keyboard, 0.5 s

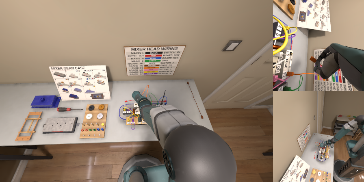R 31 658 370, 33 78 53, -73 -16 67, 0, tips 18 40 107, 19 52 109, 7 45 62. Base. Head 82 58. Camera 855, 0 85 53, 100 0 0

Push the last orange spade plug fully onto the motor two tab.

> f9 s44 i11 q15 l22
